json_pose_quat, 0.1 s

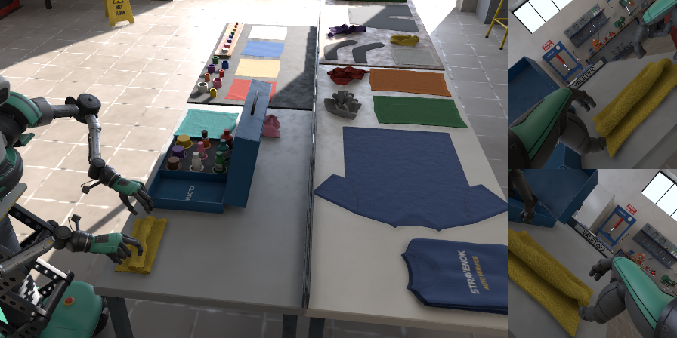R 534 -110 857, 44 14 -89, 85 26 46, 60, tips 15 9 124, 24 84 125, 7 84 125, -10 40 66, -21 39 59. L 506 109 860, 44 -12 -89, -85 25 -46, 60, tips 15 -9 124, 24 -84 126, 6 -84 125, -10 -40 66, -21 -39 59. Base. Camera 1071 -1169 2002, -10 81 -58, 99 12 0
{"right": {"position": [0.534, -0.110, 0.857], "rotation": [0.140, 0.579, 0.780, 0.191], "gripper": 0.060, "thumb": [0.015, 0.009, 0.124], "index": [0.024, 0.084, 0.125], "middle": [0.007, 0.084, 0.125], "ring": [-0.010, 0.040, 0.066], "little": [-0.021, 0.039, 0.059]}, "left": {"position": [0.506, 0.109, 0.860], "rotation": [0.143, -0.583, 0.778, -0.187], "gripper": 0.060, "thumb": [0.015, -0.009, 0.124], "index": [0.024, -0.084, 0.126], "middle": [0.006, -0.084, 0.125], "ring": [-0.010, -0.040, 0.066], "little": [-0.021, -0.039, 0.059]}, "base": [0.000, 0.000, 0.000]}

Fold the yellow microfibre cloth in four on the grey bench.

{"right": {"position": [0.532, -0.111, 0.864], "rotation": [0.114, 0.585, 0.789, 0.150], "index": [0.024, 0.085, 0.125], "little": [-0.021, 0.040, 0.059]}, "left": {"position": [0.509, 0.109, 0.867], "rotation": [0.113, -0.589, 0.787, -0.146], "gripper": 0.059}}
